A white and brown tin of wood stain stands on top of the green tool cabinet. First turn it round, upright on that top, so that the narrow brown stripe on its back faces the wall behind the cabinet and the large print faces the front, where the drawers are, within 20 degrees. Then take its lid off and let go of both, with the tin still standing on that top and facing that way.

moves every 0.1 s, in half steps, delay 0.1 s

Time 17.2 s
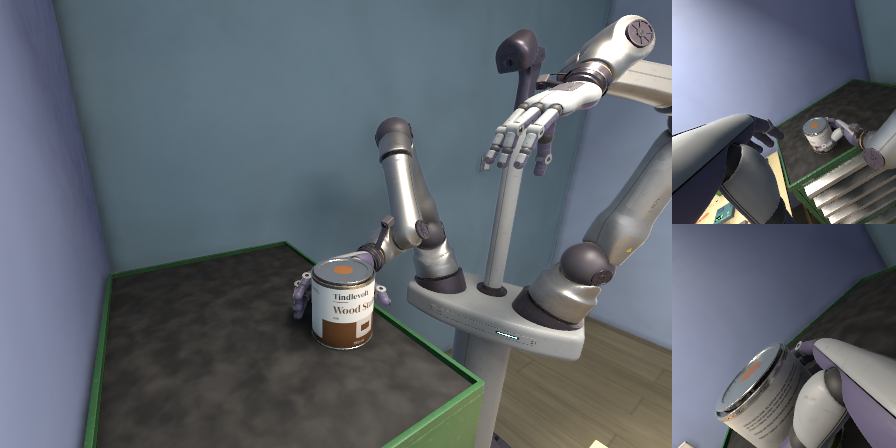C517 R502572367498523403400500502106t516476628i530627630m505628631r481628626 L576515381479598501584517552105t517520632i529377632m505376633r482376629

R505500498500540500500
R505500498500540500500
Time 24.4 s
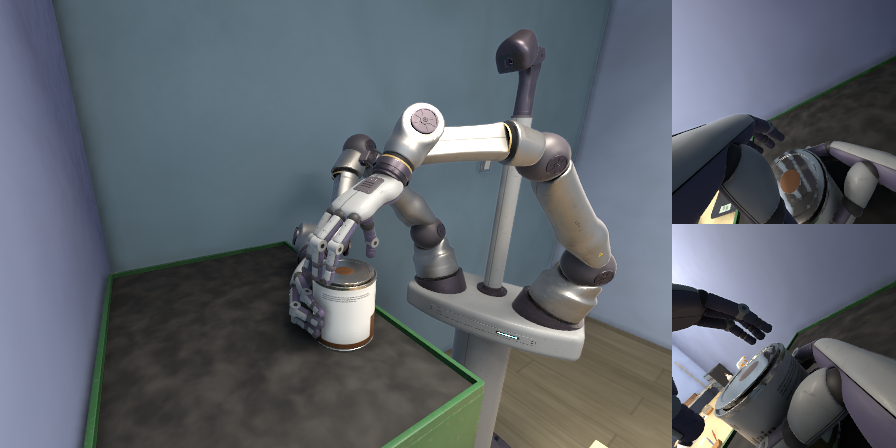C517 R502572367570522432431500428103t519492637i528612637m506609638r483609634 L502554368489599502572507570105t517518633i529379633m505378634r482378630

Ri500480503r500496501 L500524500
Rt494531503i500480503r500496501 L500518500
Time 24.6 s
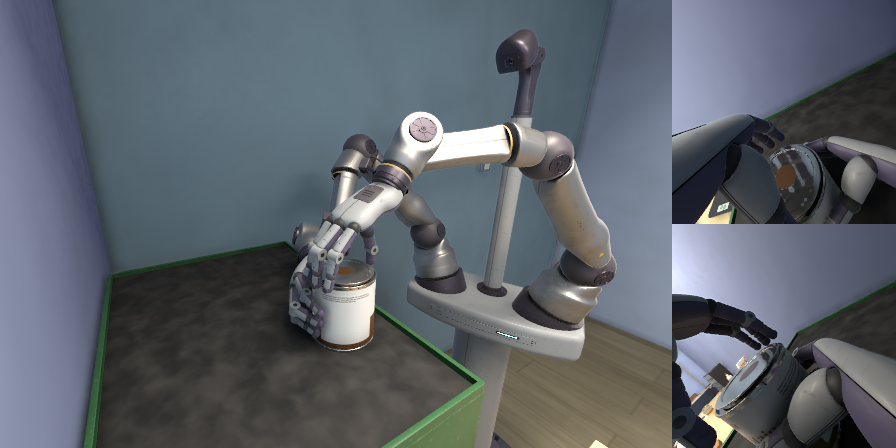C517 R502572367570522432431500428103t518492637i528612637m506609638r483609634 L502558368489599502572507569105t517518633i529379633m505378634r482378630

Rt493531503i500480504m500490501r500497501 L500512500
Ri500480504r500497501
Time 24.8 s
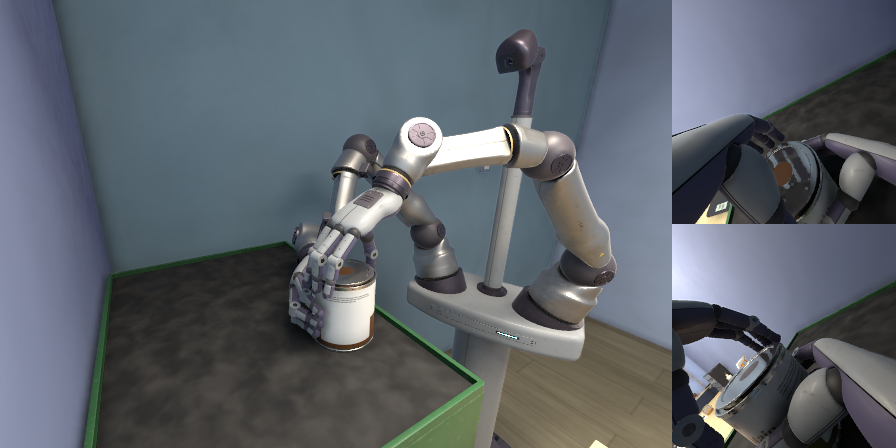C517 R502572367570522432431500428103t518492637i528612637m506609638r483609634 L502559368489599502572507570105t517518633i529379633m505378634r482378630

Ri500479504r500497501 L500502500
Ri500478504r500497500 Lt500499500i500498499
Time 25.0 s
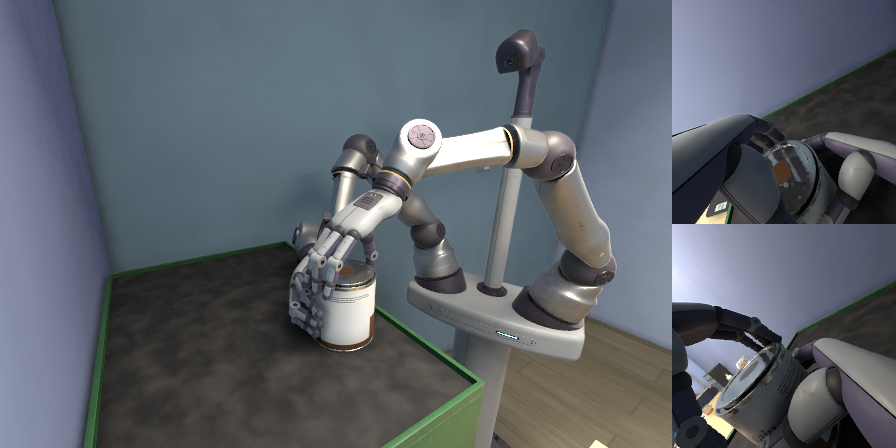C517 R502572367570522432431500428103t517493637i528614637m506610638r483610635 L502560368489599502572507570105t517518633i529379633m506378634r482378630

Ri500477504r500497500 Lt500494503i500504503m500506503r501506503
Rt494530503i500477504r500497501 Lt500489504i499510505m500511504r501511503
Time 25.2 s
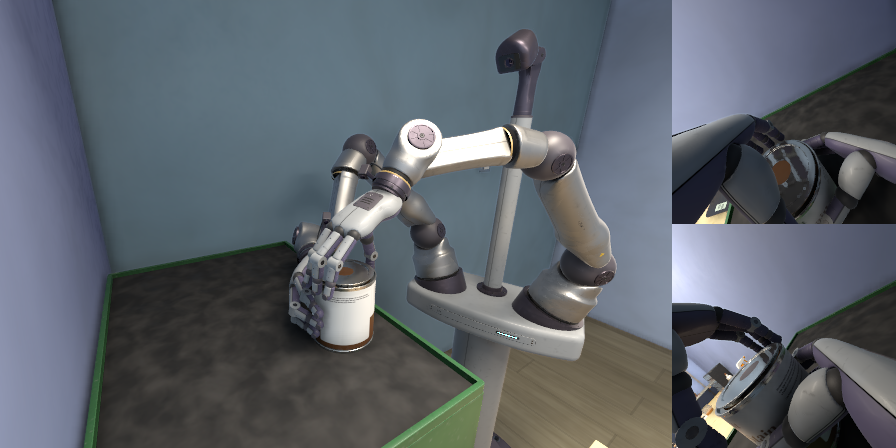C517 R502572367570522432431500428103t517493637i528614637m505610638r483610634 L502560368489599502572507570105t517517633i529379633m506378634r482378631

Ri500477504r500496501 Lt500490503i499511504m500512503r501511503
Ri500477504r500496501 Lt500492502i499508502m500510501r501509501
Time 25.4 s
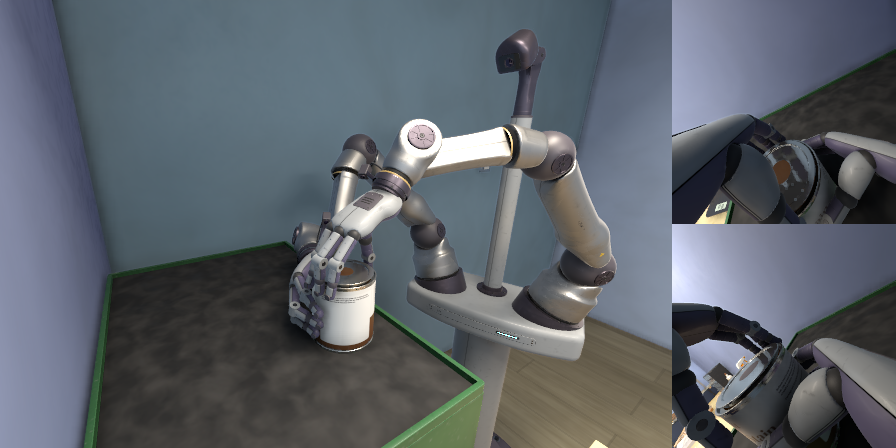C517 R502572367570522432431500428103t516492637i528614637m506610638r483610635 L502560368489599502572507570105t517510636i528384637m505386637r483386633

Rt494530503i500478504r500497500 Li500497499m500501500r501511500
Rt495530503i500478504r499497500 Lt500505498i500501500m500501500r500504500
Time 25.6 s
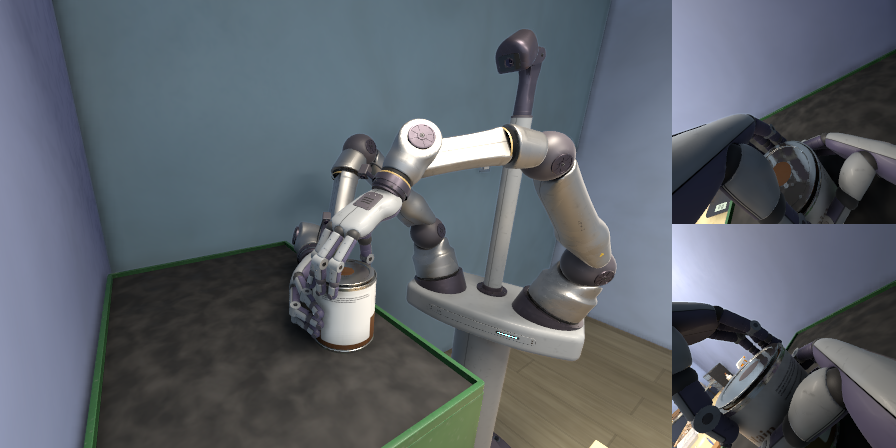C517 R502572367570522432431500428103t516492637i528614637m506610638r483610635 L502560368489599502572507569102t517507637i528387637m506388638r483392634

Ri500478504r499497500 Lt500498500i499511503m500505501
Ri500478504r500496501 Lt500485502i499519504m500509501r500502500
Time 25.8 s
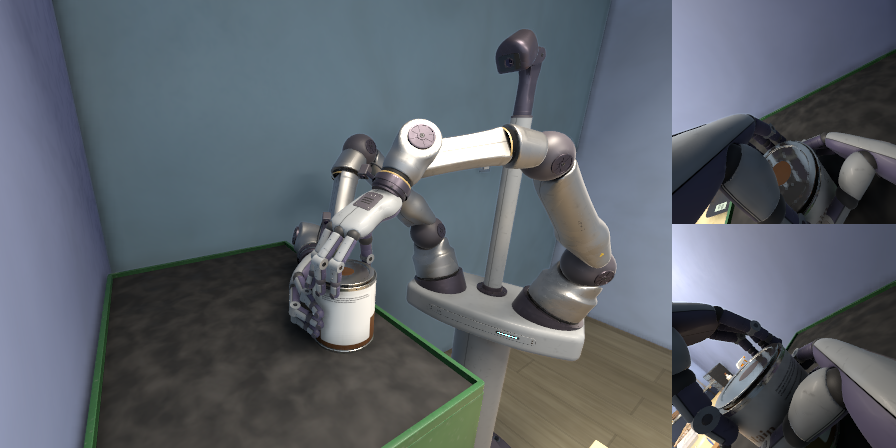C517 R502572367570522432431500428103t516492637i528614637m506610638r483610634 L502560368489599502572507569105t517508636i528386637m505387637r483394634

Ri500478504r500496501 Lt500475503i498522504m500512501r500505501
Ri500478504r499496501
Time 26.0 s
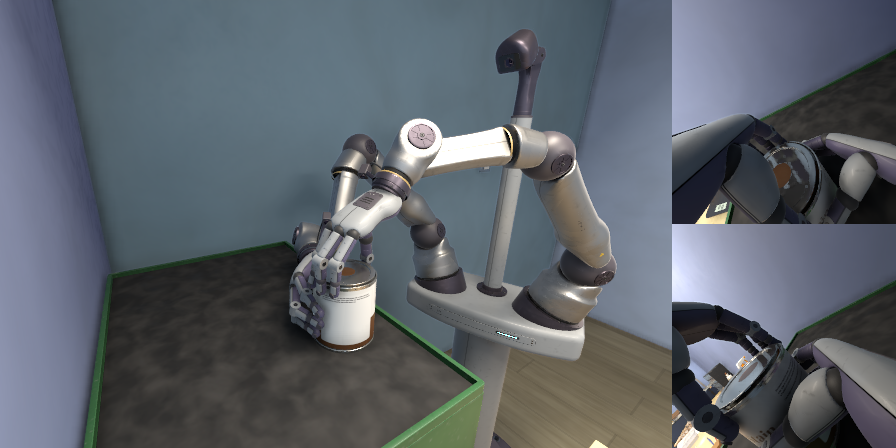C517 R502572367570522432431500428103t516492637i528613637m505610638r483610634 L502559368488599502572507569099t517506636i528390638m505389638r483395634

Ri500478504r499497500 Lt501470504i498525501m500516500r500504500
Ri500478504r499497500 Lm500516499r500503500
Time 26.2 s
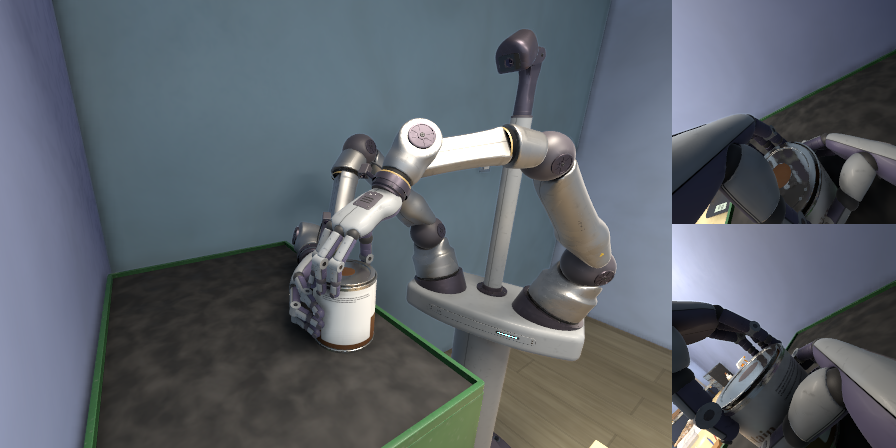C517 R502572367570522432431500428103t516492637i528613637m505610638r483610635 L502559368488599502572507569099t517506637i528390638m505390638r483396634

Ri500478504r499497501 Lr500503500
Rt496529503i500478504r499496501 Li498523501r500504500
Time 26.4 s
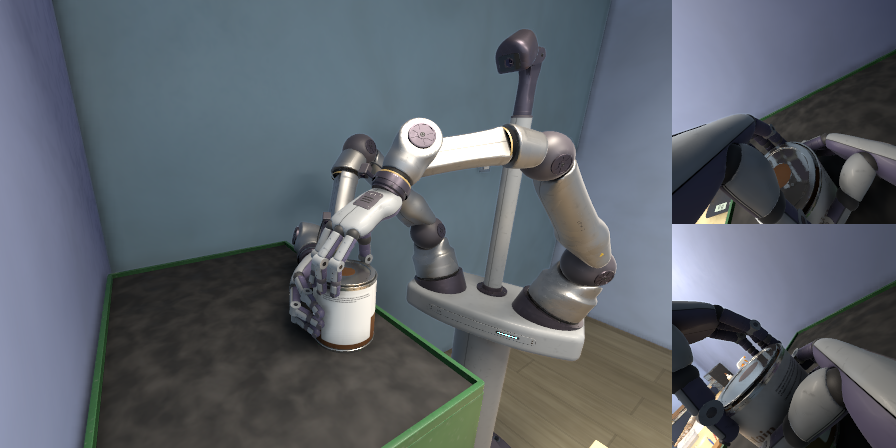C517 R502572367570522432431500428103t515492637i528613637m505610638r483610634 L502559368489599502572507569099t517507637i528391638m505390638r483396634

Ri500478504r499496501
Ri500478504r499497500
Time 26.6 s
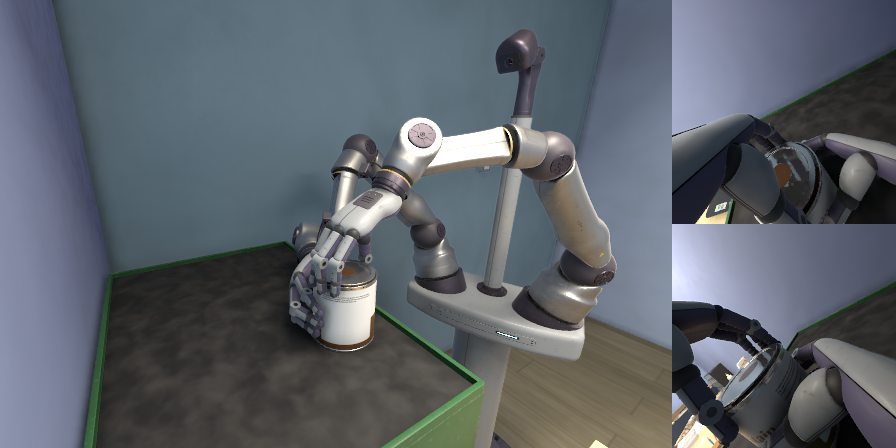C517 R502572367570522432431500428103t515492637i528613637m505610638r483610635 L502559368489599502572507569099t517507637i528391637m506390638r483397634

Ri500478503r499497500 L502502501496500503500
Ri500479503r499497500 L502500501495498504500
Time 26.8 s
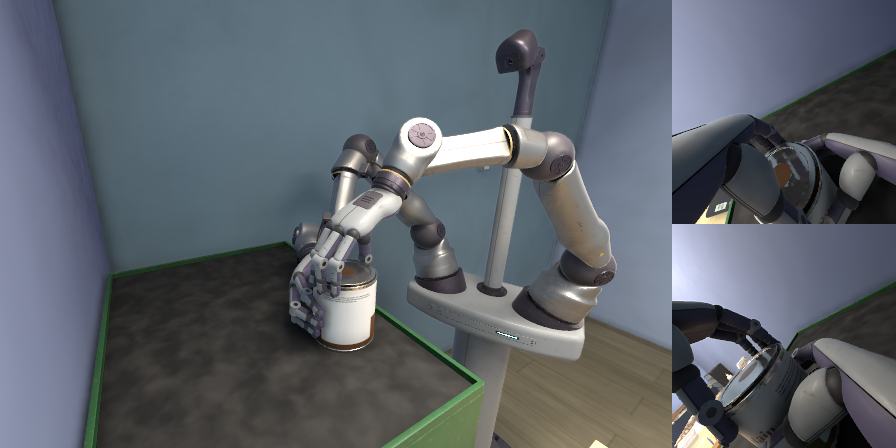C517 R502572367570522432431500428103t515492637i528613637m505609638r483609634 L502559368489599502572507569099t517507637i528392637m505390638r484397634

Ri500479503r499496501 L504500502492498507500
Rt497529503i501480503r499496501 L502498501491498509500
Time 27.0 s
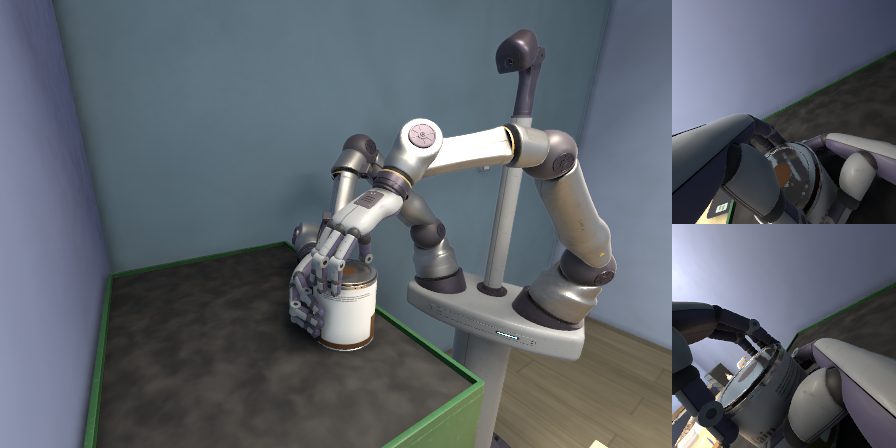C517 R502572367570522432431499428103t515492637i528612637m505609638r483610634 L502559368487599500571509570099t517507637i528392637m506390638r484397634

R502512501503500499500i501480503r499496501 L502496501491498509500
Rt498529503i501481503r499496501 L501496503490500511500
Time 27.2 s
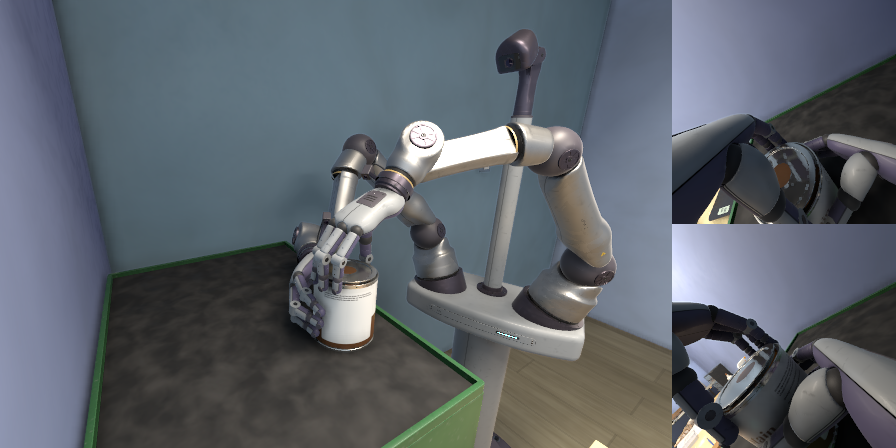C517 R502572367570522432431499428102t515492637i528611638m505610639r483610634 L502559368485599497571513570099t518507637i528392637m506391638r484397634

Ri501482503m500489500r499496501 L503496504490500511500t499470503i499522501m500514500r500504500
Ri501482503r499496501 L504496502490498511500
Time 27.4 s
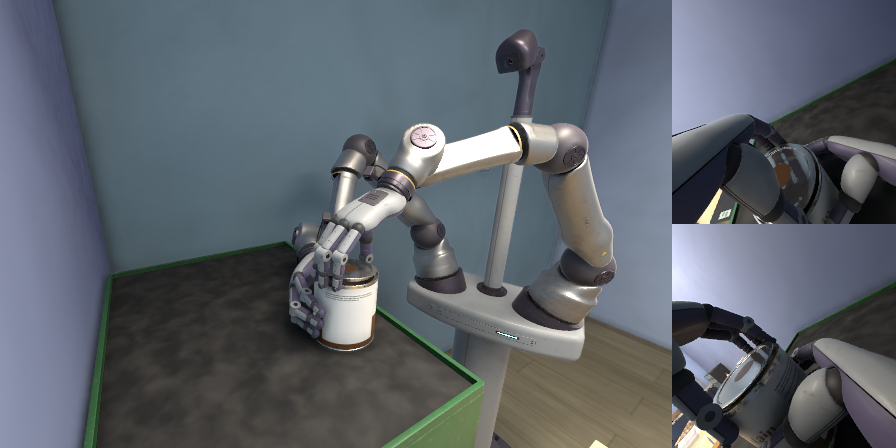C517 R502572367570522433431499428102t515492637i528611638m506610639r483610635 L502558368482598494570517569098t517507637i528393638m505391638r484397634

Ri501482503r499496501 L503498504491498509500
R502504501i501481503r499497501 L503496504494500508500
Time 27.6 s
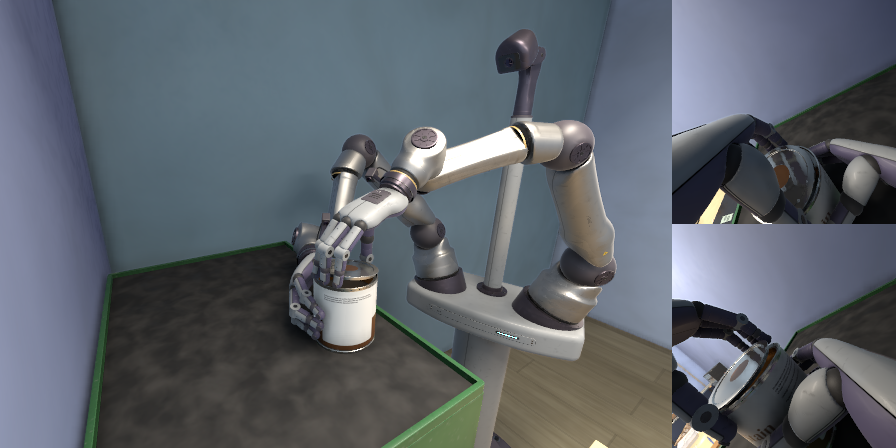C517 R502573367570522433431500428101t516493637i528611638m506610639r483610635 L503557368478597491569522569096t517506637i528394638m506392638r484397634

Ri501481503r499497500 L504496505495500504500i499519501r500505501
Ri501481503r499497500 L504490500500498500500
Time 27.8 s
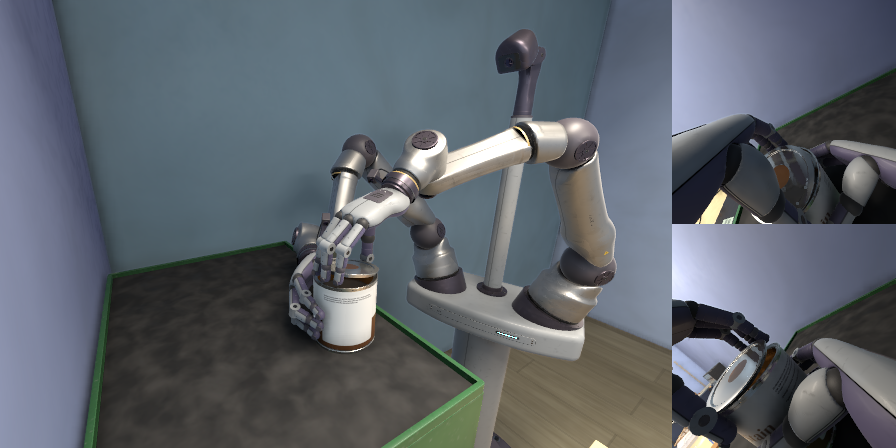C517 R502573367570522433431501428101t516493637i528611638m506610639r483610635 L503557369476596489569525568096t517506637i528394638m506392638r484397634

Ri501481503r499497500 L502484501505500494500
Ri501481503r499496501 L500478500510502489500
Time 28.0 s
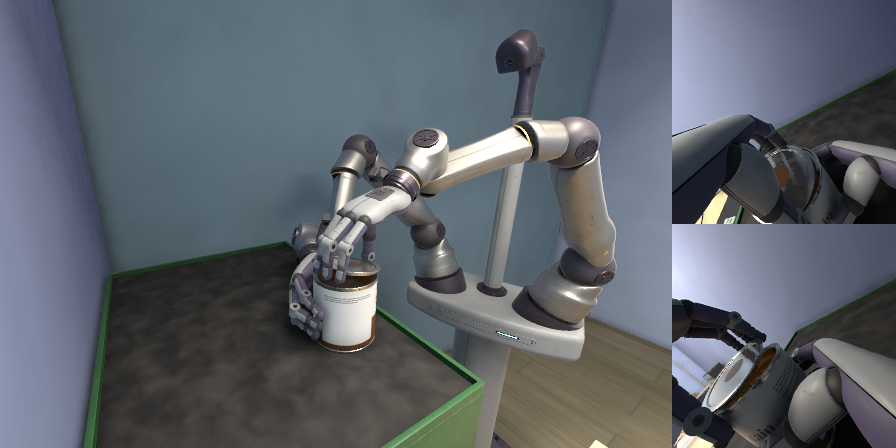C517 R502573367570522433431501428101t516493637i528611638m506610639r483610634 L503556369477597489568524569096t517506637i528394638m506392638r484397634

Rt496528503i501481503r499496501 L499470502514502485500i499519501r500503500
Ri501481503r499496501 L499472502514502485500
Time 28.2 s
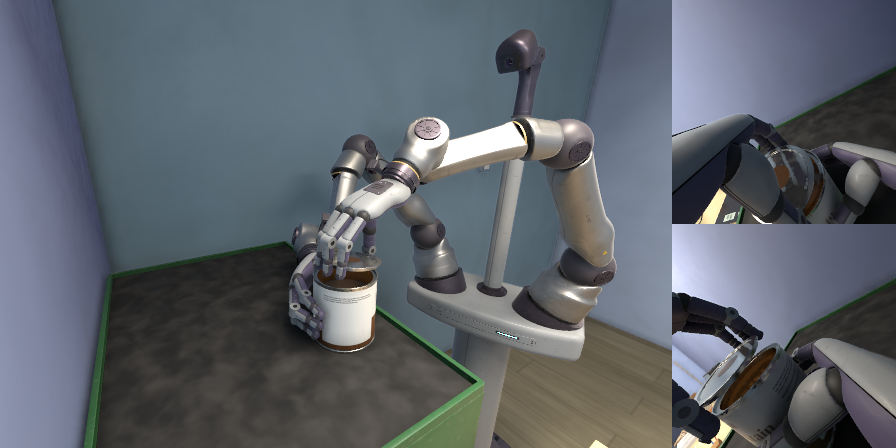C517 R502573367570522433431501428101t516493637i528611638m505610639r483610635 L504553369481598494570518569096t517506637i528394638m505392638r484397634

Ri501481503r499496501 L500478504511502488500
Ri501481503r499497501 L502488501506500492500
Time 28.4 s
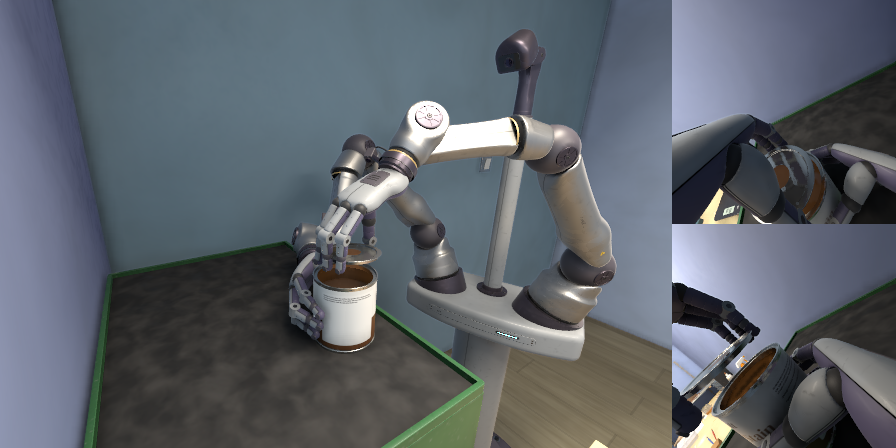C517 R502573367570522433431501428101t516493637i528611638m505610639r483610635 L504550369486599499571510570096t517506637i528394637m505392638r484397634

Ri501481503r499497501
Ri501481503r498497500
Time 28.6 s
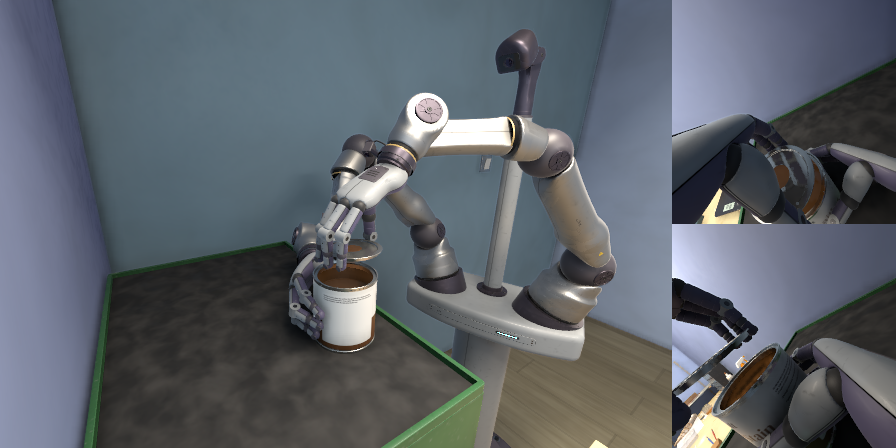C517 R502573367570522433431501428101t516493637i528611638m506610639r483610635 L504549370489599501571507570096t517506637i528394637m506392638r484397634

Ri501481503r498497500 L500500500
Ri501481503r498497500
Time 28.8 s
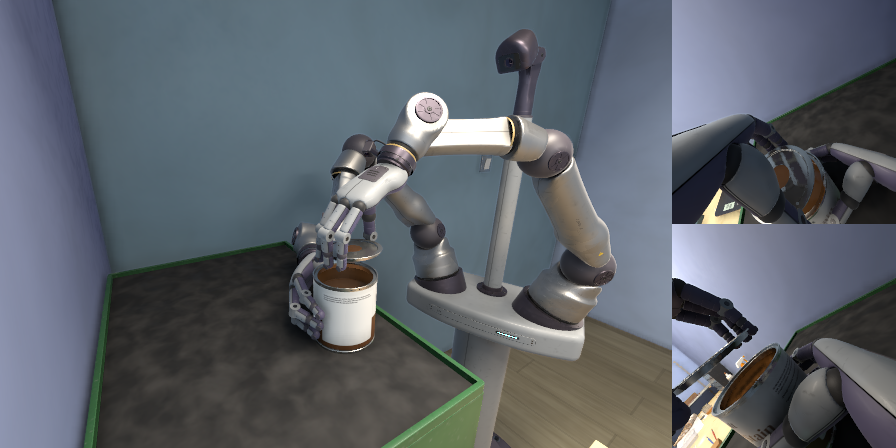C517 R502573367570522433431501428101t516493637i528611638m505610639r483610635 L504549370489599501571507570096t517506637i528394637m506392638r484397634

Ri501481503r499496501
Rt497526503i501482503r499496501
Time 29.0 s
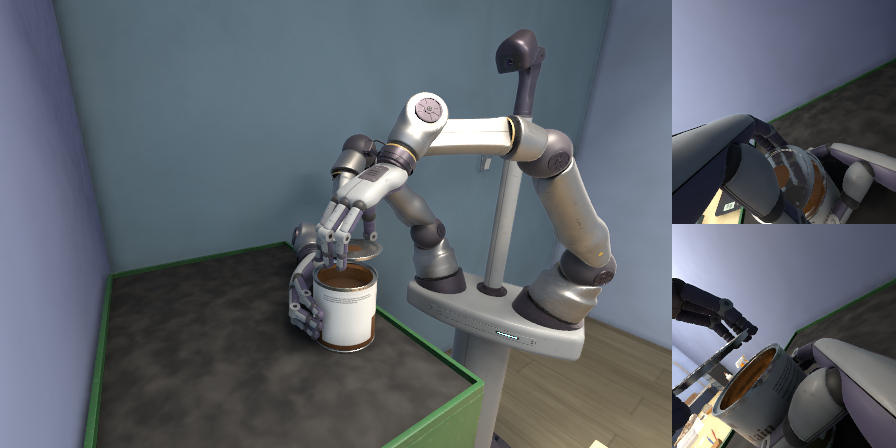C517 R502573367570522433431501428101t516493637i528611638m506610639r483610635 L504549370489599501571507570096t517506637i528394637m505392638r484397634

R503506499t498512502i501491502m500495500r499498500 L502500492
Rt500499500i500501500m500501500r500501500 L507500477501502498500
